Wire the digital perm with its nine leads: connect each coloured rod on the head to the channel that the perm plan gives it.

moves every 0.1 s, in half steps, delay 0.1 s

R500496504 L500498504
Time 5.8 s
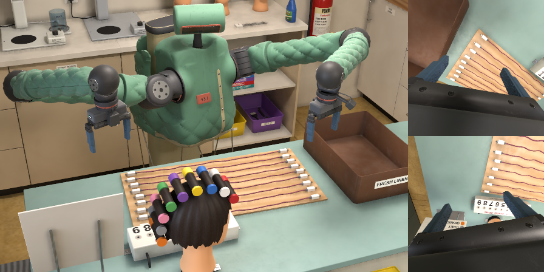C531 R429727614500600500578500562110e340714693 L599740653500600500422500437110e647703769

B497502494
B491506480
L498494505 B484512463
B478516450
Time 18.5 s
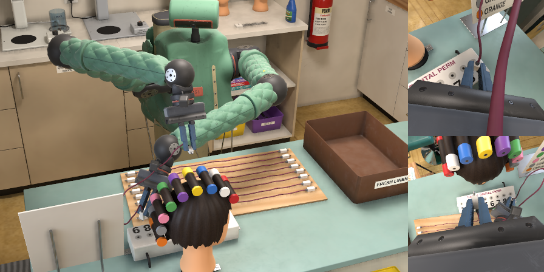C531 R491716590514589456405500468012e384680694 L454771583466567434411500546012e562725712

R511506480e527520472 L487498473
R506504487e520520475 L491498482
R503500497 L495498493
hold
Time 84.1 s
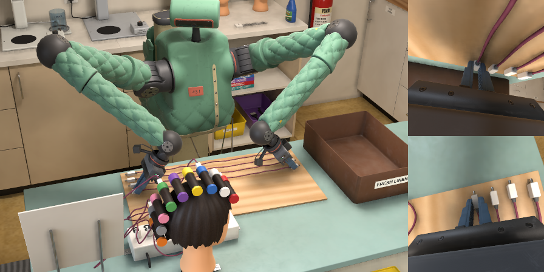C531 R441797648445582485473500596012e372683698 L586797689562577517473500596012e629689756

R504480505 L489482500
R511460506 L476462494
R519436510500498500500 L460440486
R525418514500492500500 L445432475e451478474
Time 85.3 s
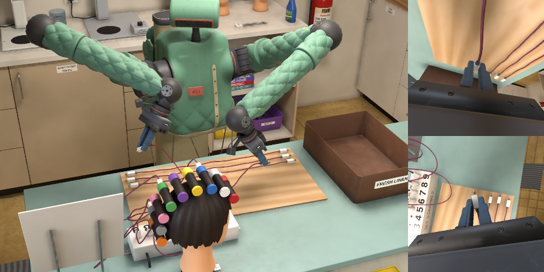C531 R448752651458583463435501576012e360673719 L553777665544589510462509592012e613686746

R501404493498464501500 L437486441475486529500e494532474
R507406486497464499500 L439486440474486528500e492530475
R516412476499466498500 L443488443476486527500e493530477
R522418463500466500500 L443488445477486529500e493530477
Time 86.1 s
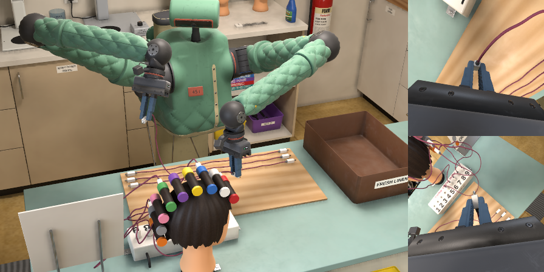C531 R455717637483583446405502532012e351675726 L526773639505598483437517576012e610694739

R545476426497464499500 L442486441474486528500
R547484425497462497500e527516450 L446490442475486529500
R545490426497464499500e530520447 L450492440475486529500
R544494428497466499500 L455494441474486528500
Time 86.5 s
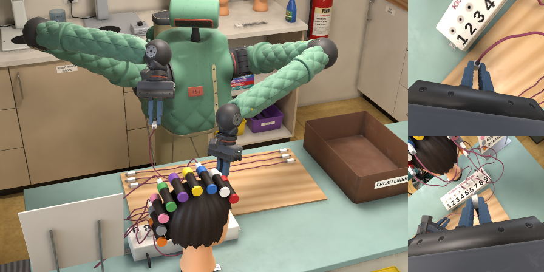C531 R464713620499583444400503505012e357675719 L514771626488593466426515566012e609699735

R543494431499468498500 L457494442476486527500e481534473
R541494436499470498500 L460492445478486526500e479532474
R536496440499472496500 L464494448479488523500e479536474
R535498443499474496500 L468498448479488523500e481540473
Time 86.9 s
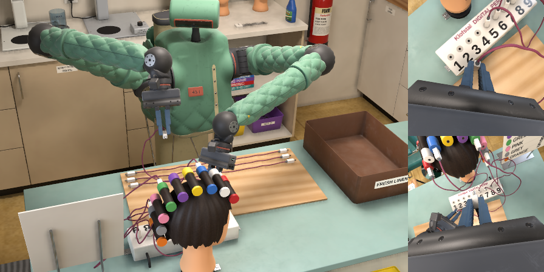C531 R473713605512583445402503482012e363678711 L504770613476583450418510556012e606704731

R532500446497480499500 L474498450480490521500e479536474
R532502451498486501500 L478498455481490518500
R529504454 L480500461483490517500
R524506458499498498500 L484500465487492516500
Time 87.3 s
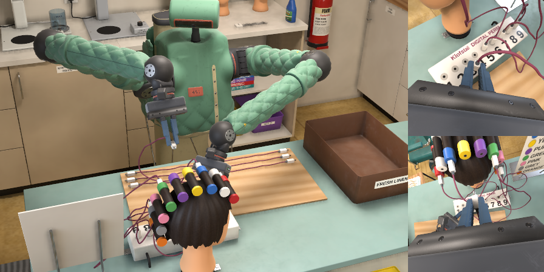C531 R478713594520582447405503469012e370679703 L499770603469573439413505549012e602708728

R520508464 L485500467490494513500
R515510468e535514464 L485500469492496507500e469530478
R512508476 L487498473495498504500
R509506484 L491496482
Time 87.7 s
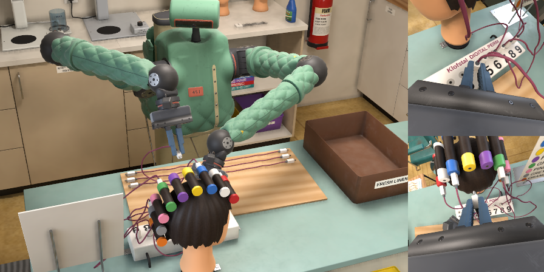C531 R483716584521582447405504468012e376680698 L495771594466565432411500545012e598712725

L495496493
hold
hold
hold
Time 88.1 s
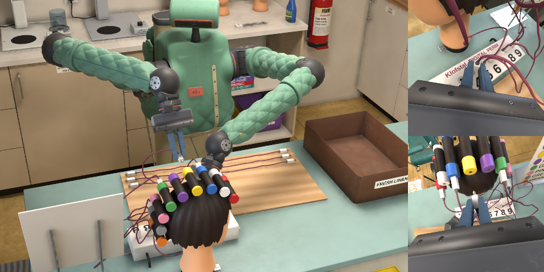C531 R484717582521582447405504468012e378680697 L494771592465564432411500545012e596713723

hold
R501498502
hold
hold
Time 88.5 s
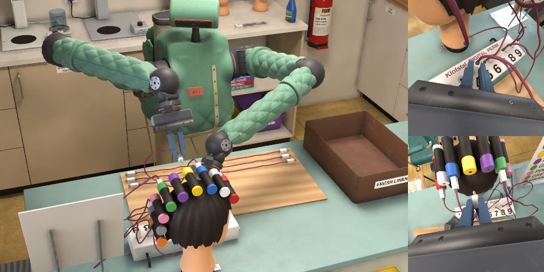C531 R484717582521582447405504468012e378680697 L494771592466564432411500545012e596713723

R504496494 L501506502
R509496479 L501520502
R513498467 L500530500
R514498466 L500532500
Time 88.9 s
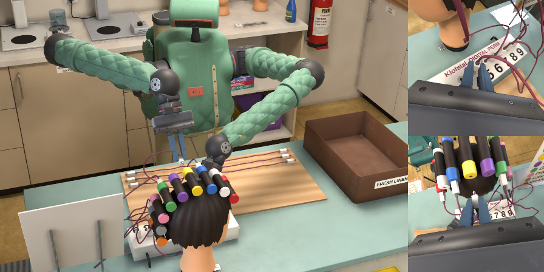C531 R485717579521582447405504469012e380680696 L494774591466564432411500545012e596715723

R512498471 L501528502e486526486
R508496477 L501520504e487522488
R507494484 L500512504
R508494488 L500512504
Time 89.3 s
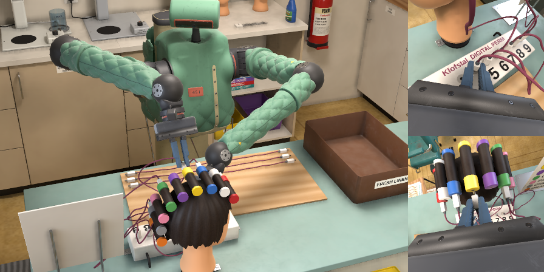C531 R487718572521582447405504468012e386680692 L493781591465564432411500545012e595717722

R507496491 L501512502
hold
hold
hold
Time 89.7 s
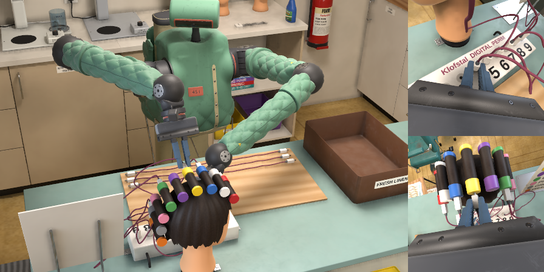C531 R488717571521583448405504468012e388681691 L493782591465564431411500545012e595718721

hold
R504498490 L499512503
R506498483 L499520503
R507498484
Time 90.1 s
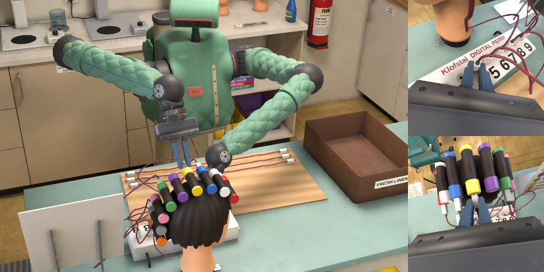C531 R488717570521583448405504468012e389681691 L493782591465564431411500545012e595719721

L501516502
hold
hold
hold
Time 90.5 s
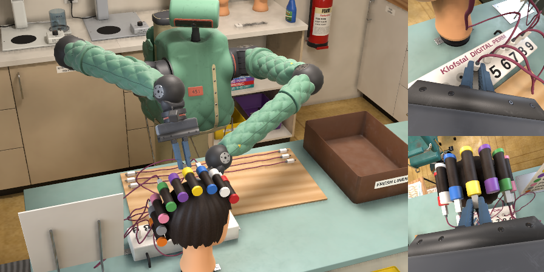C531 R488717570521583448405504468012e390681690 L493783591465563431411500545012e595720721

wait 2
R501498497 L499502503
R500498504e497512493 L499496503
R498498505 L499494503
hold
